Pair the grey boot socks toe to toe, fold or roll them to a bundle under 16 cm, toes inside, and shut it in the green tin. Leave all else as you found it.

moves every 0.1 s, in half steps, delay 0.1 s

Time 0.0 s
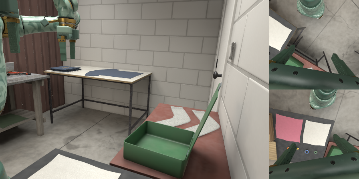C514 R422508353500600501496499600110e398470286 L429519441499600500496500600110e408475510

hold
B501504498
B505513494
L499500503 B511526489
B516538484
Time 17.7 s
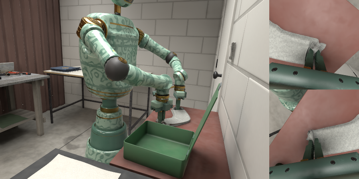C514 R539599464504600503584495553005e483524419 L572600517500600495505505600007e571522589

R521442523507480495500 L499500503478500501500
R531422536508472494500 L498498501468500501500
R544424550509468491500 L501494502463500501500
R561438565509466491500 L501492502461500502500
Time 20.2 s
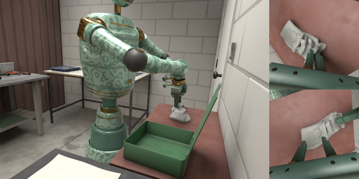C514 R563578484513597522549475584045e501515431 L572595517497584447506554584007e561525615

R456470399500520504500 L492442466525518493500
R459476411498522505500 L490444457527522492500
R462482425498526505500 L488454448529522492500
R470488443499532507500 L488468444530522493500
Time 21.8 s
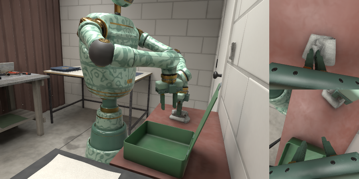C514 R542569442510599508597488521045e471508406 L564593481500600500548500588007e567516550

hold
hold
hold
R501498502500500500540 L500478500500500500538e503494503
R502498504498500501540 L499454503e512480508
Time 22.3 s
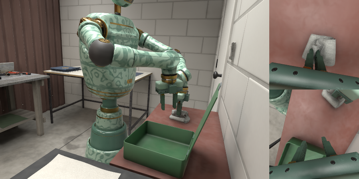C514 R542569442510599508597488521047e471508406 L564593481500600500548500588007e567515551

R506500515498506501540 L500430515500498500500e525464522
R516502530499514503525 L502420534500494500500e532458538
R526504550499522503500 L506434563500488500500
R535504565497528503500 L506456587500482500500
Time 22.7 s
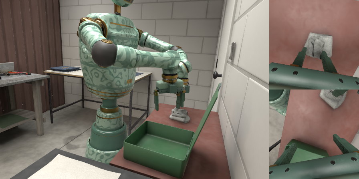C514 R545569446509599507598490514110e477509409 L565578486501600499545500589045e574507560

R538506571498532505500 L507468600501478502500
R540506570498534505500 L508472602501478502500
R538510566498534505500 L506474602501478502500
R535512565498532505500 L506476602502478499500
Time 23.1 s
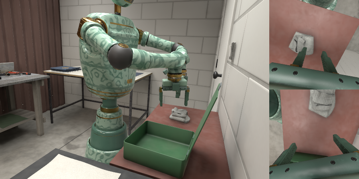C514 R552570459507600504600494493110e488512416 L566572504500600499533501594045e578504576

R535516570497532503500e556508558 L506476602502478499500e494488601
R539520574497532503500e558506566 L507474604501478502500
R538522571497532503500e554500568 L506476602501478502500
R535524563500530504500e547500567 L505478596503480501500
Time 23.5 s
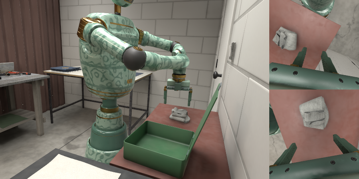C514 R561575476502600501594498466110e504514433 L568566528500600499516501599045e576500603

R526518550499524503500 L503482575503484501500
R516512532500516500500 L501486552500488500500
R507506516500508500500 L501492526
hold
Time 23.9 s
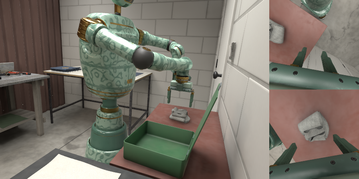C514 R566579485500600500587500452110e509514442 L569562543501600499505501600045e572498615

L500500500503500501500
hold
hold
R506512508
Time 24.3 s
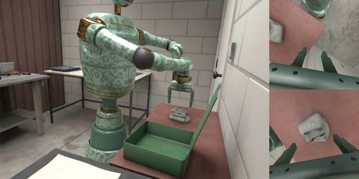C514 R567579485500600500587500451110e509514442 L569562543500600500505500600045e572497615

R512528517
R510550517e505518531
R504568509e500524529
R501568502
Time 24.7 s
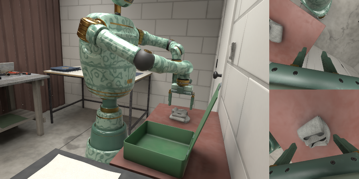C514 R568585488500600500587500451110e510517447 L569562543500600500505500600045e572497615

R500558500
R500542500
R498530501
R498516501
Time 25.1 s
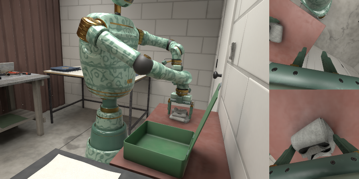C514 R569598488499600500587500451110e509522452 L569562543500600500505500600045e572497615

hold
hold
hold
hold
hold
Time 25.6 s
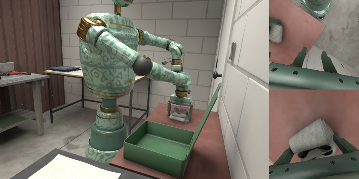C514 R569599488501600499587499451110e509523453 L569562543500600500505500600045e572497615

hold
R497502499501500502493
hold
R498502501501500502493
hold
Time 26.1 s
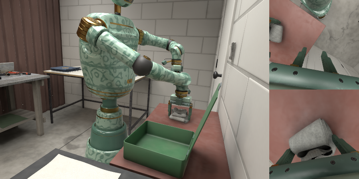C514 R569599488501600499587499451103e509523453 L569562543500600500505500600045e572497615

R497502499501500502493
hold
R497502499501500502493
hold
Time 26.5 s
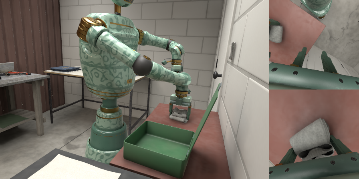C514 R569599488501600499587499451089e509523453 L569562543500600500505500600045e572497615

R496502502503500501493
hold
R498502501502500504493
hold
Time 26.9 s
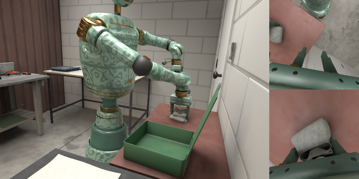C514 R569599488501600500587499451069e509523453 L569562543500600500505500600045e572497615

R496502500501500502493
hold
R497502499501500502493
hold
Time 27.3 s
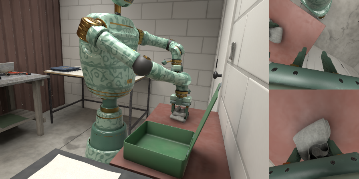C514 R569599488501600500587499452063e509523452 L569562543500600500505500600045e572497615

R498502501501500502493
hold
R498502501501500502493
hold
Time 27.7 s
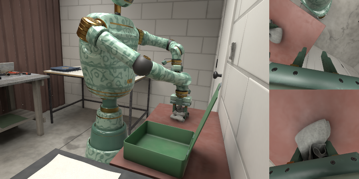C514 R569599488501600500587499452050e509523453 L569562543500600500505500600045e572497615

R496502500501500502493
hold
R497504499500500500493
hold
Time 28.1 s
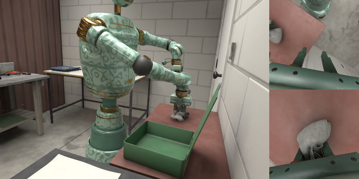C514 R569599488500600500588500452031e509523453 L569562543500600500505500600045e572497615

R497502499501500502493
hold
R498504501500500500493
hold
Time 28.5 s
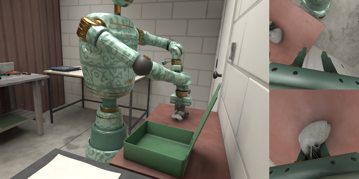C514 R569599488500600500588500452025e509523453 L569562543500600500505500600045e572497615

R497504499501502502493
hold
R498504501501500502493
R497504499500500500500
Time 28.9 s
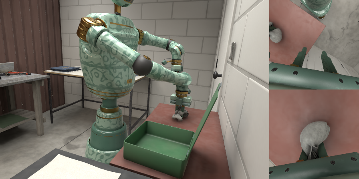C514 R569599488500600500587500451018e509523453 L569562543500600500505500600045e572497615

hold
hold
R497504499501500502493
R497504499501500502504
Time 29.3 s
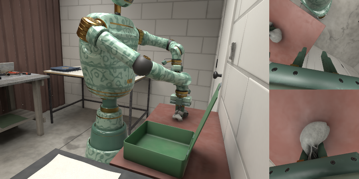C514 R569599488501600500588499452016e509523453 L569562543500600500505500600045e572497615

hold
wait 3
R494484492
R489460481
R484432470500500500500
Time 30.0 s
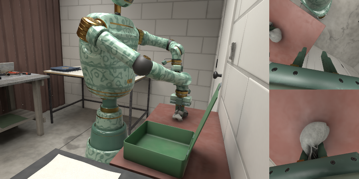C514 R568597487500600500588500452016e509521449 L569562543500600500505500600045e572497615

R480414461
R476412450
R471418439
R466434428501498502500e463464427
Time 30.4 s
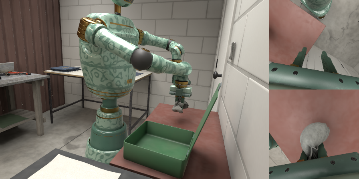C514 R565582479501600500588499452016e506513437 L569562543500600500505500600045e572497615

R459450417e452474427
R455468408
R454482405499500503500
R453492403
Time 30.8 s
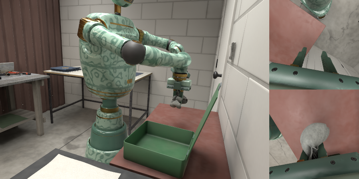C514 R555570460501600500588499453016e493506418 L569562543500600500505500600045e572497615

R454498405
R453500403500498500500
R454500405
R454498405
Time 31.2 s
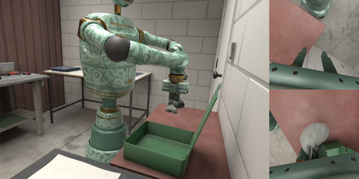C514 R545570439501600500589499454016e478503407 L569562543500600500505500600045e572497615

R454498405
R454500405
R454502405499498503500
R455512408
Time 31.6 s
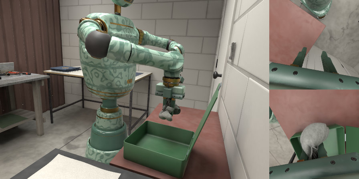C514 R537570421501600500589499454016e467501402 L569562543500600500505500600045e572497615

R462526418
R471550439
R482568464
R491580484
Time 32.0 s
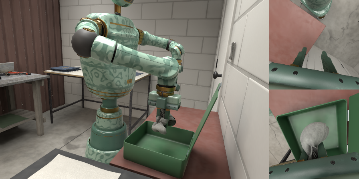C514 R528578403500600500589500455016e459503401 L569562543500600500505500600045e572497615

R497580497
R499566503
R501548502
R500526500
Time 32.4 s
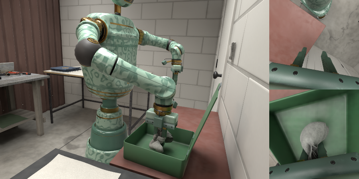C514 R527594402499600500589500455016e461510403 L569562543500600500505500600045e572497615

hold
hold
hold
hold
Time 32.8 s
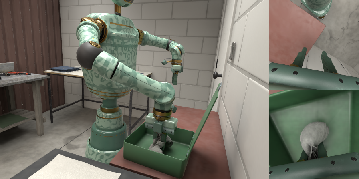C514 R527596402500600500589500455016e462511404 L569562543500600500505500600045e572497615

hold
R500498500500500500540
R500498500500500500540
R498500501500500500537
R498500501
hold
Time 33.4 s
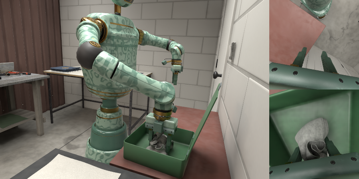C514 R527596402500600500589500455060e462511404 L569562543500600500505500600045e572497615

hold
R500488500
R500466500
R500440500
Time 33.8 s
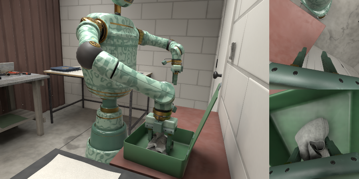C514 R527595401500600500589500455060e461510403 L569562543500600500505500600045e572497615

R500418500
R504404498
R511398495499500498500
R518400492497500493500
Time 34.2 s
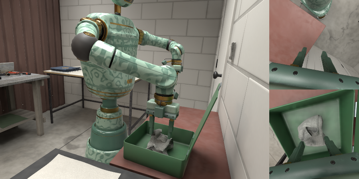C514 R528579401500600499589500455060e458502400 L569562543500600500505500600045e572497615

R527400486494500487500
R534402483493500484500
R538404481492500482500
R539402480490500483500
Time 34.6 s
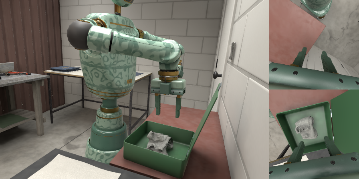C514 R533558399509600495589490455060e456494399 L569562543500600500505500600045e572497615

R541404480490500483500
R545406478491500480500
R552408475491500480500
R561420471489500481500
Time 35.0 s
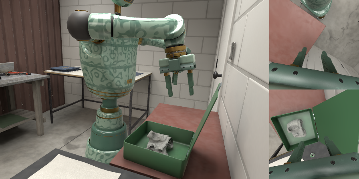C514 R542537394523597489586475456060e457487398 L569562543500600500505500600045e572497615

R572436464490500483500
R568456466491500484500
R554472474493500488500
R532484484497500493500
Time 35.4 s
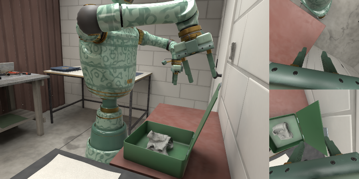C514 R556523387534592482582461458060e465483400 L569562543500600500505500600045e572497615

R513492494498500496500
hold
hold
hold
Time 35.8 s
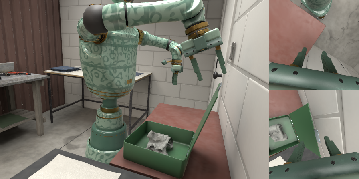C514 R560521385538591481581458459060e468482401 L569562543500600500505500600045e572497615

hold
hold
R498502501
hold
hold
